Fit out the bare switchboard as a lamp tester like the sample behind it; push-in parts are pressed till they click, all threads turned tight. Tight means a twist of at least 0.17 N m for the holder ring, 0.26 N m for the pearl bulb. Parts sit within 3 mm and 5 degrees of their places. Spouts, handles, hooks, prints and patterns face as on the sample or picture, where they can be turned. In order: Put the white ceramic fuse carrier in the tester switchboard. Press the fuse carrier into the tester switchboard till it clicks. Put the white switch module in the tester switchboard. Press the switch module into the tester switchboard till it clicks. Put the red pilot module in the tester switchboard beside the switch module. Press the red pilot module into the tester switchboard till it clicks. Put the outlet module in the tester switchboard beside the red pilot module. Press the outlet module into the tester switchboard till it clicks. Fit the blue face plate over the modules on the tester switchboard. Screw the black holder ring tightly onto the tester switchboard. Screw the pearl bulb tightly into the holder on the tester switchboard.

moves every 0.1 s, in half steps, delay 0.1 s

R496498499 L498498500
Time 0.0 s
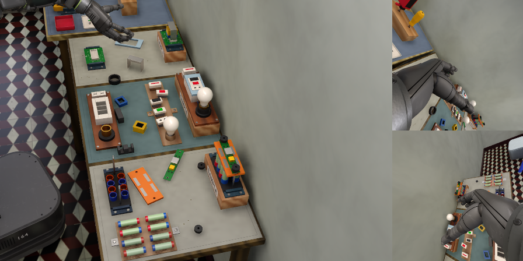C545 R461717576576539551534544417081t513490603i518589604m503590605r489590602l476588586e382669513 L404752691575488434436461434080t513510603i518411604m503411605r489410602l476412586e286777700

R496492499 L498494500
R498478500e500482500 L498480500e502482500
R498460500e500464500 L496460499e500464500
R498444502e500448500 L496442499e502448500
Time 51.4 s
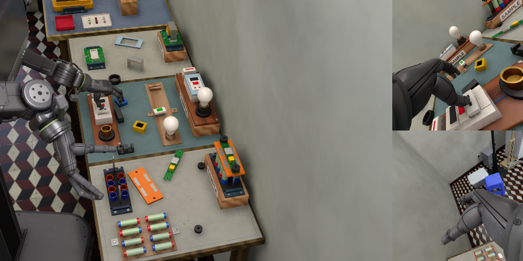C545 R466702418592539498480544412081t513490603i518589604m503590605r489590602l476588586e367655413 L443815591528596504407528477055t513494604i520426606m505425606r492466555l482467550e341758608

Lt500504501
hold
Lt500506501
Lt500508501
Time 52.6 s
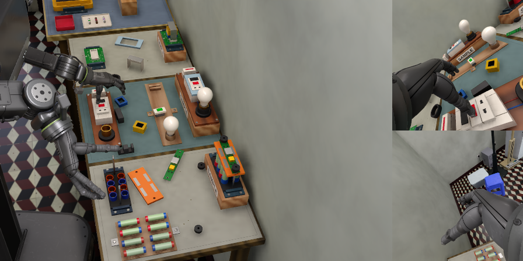C545 R467702419592539498480544412081t513490603i518589604m503590605r489590602l476588586e367655413 L443809598526596507411526462080t513515602i520417605m505418605r492466555l482467550e340758607

L504492634505466497500
L504498640505466497500t500495501
L504500640507466497500
L504500640507466497500e520504519
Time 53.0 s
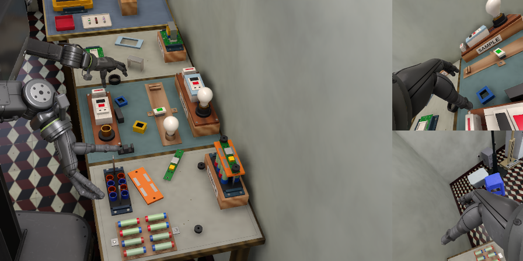C545 R467702419592539498480544412081t513490603i518589604m503590605r489590602l476588586e367655413 L444808619526596514420529447074t513504605i520417605m505418606r492466555l482467550e340757610

L504500640507466497500e526506522
L504500640505466497500e531506525
L506500641505466495500e536508524
L506500641503466495500e540508525
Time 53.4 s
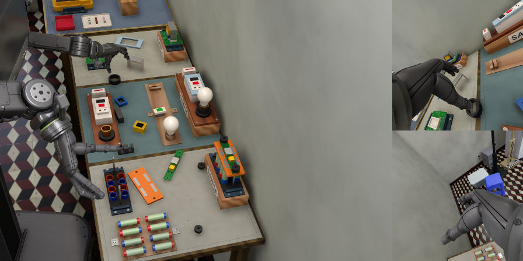C545 R467702419592539498480544412081t513490603i518589604m503590605r489590602l476588586e367655413 L445808642524595521432532434074t513504605i520417605m505418606r492466555l482467550e344758613

L506500641503466495500e543508528
L504500640501466494500e549506529
L504498640501466494500e553506530
L504498640501466494500e559504531
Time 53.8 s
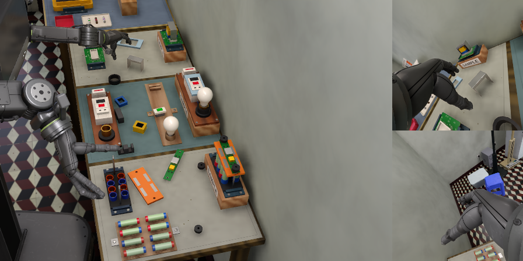C545 R467702419592539498480544412081t513490603i518589604m503590605r489590602l476588586e367655413 L446808665522594526447534423074t513504605i520417605m505418606r492466555l482467550e350759618

L504498640501466494500e565504532
L504500640501466494500e570502534
L504504640501466494500e581500534
L505520630497466495500
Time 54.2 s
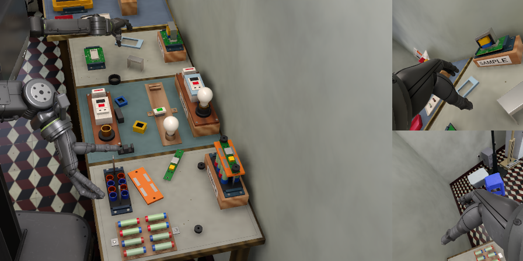C545 R467702419592539498480544412081t513490603i518589604m503590605r489590602l476588586e367655413 L446808687520593530463536414074t513504605i520417605m505418606r492466555l482467550e360759623

L505546610490468500500
L505564581483470502500
L503568554483476504500
L503552533487484503500
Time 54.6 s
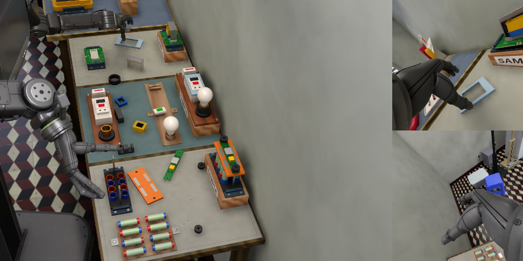C545 R467702419592539498480544412081t513490603i518589604m503590605r489590602l476588586e367655413 L447816705516595528479531407074t513504605i520417605m505418606r492466555l482467550e375759628

L501530516
L499512506496496501500
hold
hold
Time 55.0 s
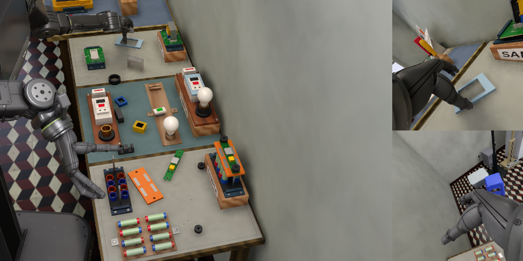C545 R467702419592539498480544412081t513490603i518589604m503590605r489590602l476588586e367655413 L447821707513596524484526405074t513504605i520417605m505418606r492466555l482467550e384758629

hold
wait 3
L500496498
hold
hold
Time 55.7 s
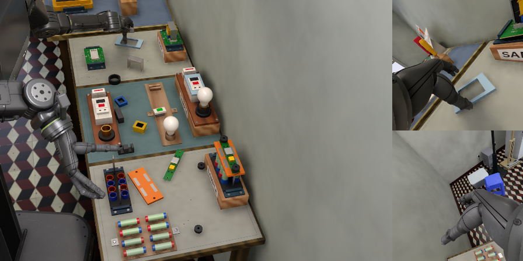C545 R467702419592539498480544412081t513490603i518589604m503590605r489590602l476588586e367655413 L447821707513596524484526405074t513504605i520417605m505418606r492466555l482467550e384758629

hold
L500506502495500503500
L501514504488500508500
L504522509479500512500
L504530511472500514500
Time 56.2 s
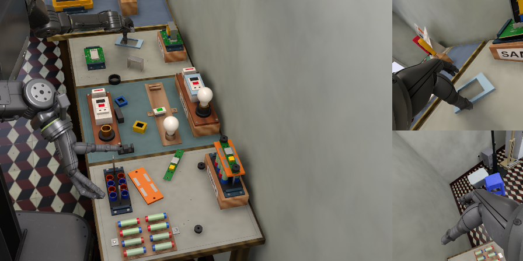C545 R467702419592539498480544412081t513490603i518589604m503590605r489590602l476588586e367655413 L448822708511597521484523404074t513504605i520417605m505418606r492466555l482467550e385758629

L503530513472500514500
L504528511475500513500
L502528511481500510500
L499528504486500507500
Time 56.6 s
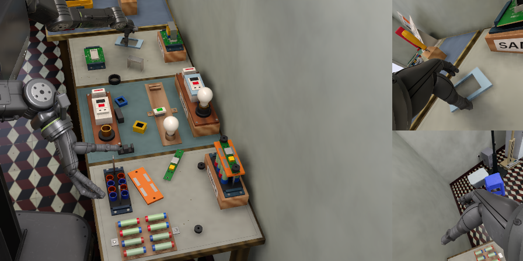C545 R467702419592539498480544412081t513490603i518589604m503590605r489590602l476588586e367655413 L448827709504600507482507402074t513504605i520417605m505418606r492466555l482467550e396752633

L498520500491500504500
L497512495
hold
hold
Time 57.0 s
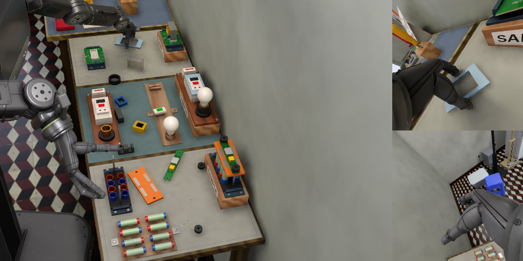C545 R467702419592539498480544412081t513490603i518589604m503590605r489590602l476588586e367655413 L448831709501600500482500402074t513504605i520417605m505418606r492466555l482467550e410745634

hold
hold
Lt500495500i500506500m500504500
hold
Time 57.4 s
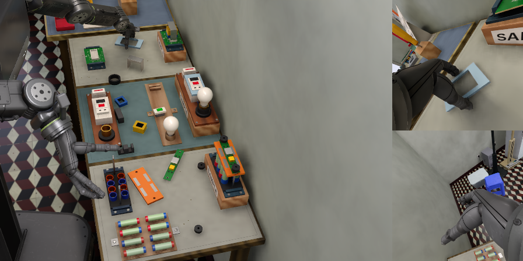C545 R467702419592539498480544412081t513490603i518589604m503590605r489590602l476588586e367655413 L448831709500600500482500402074t513504605i520417605m505418606r492466555l482467550e411744634

Lm500504500
Lt500496500i500505500m500504500
Lt500496500i500506500m500505500
Lt500496500i500506500
Lt500496500i500505500m500505500
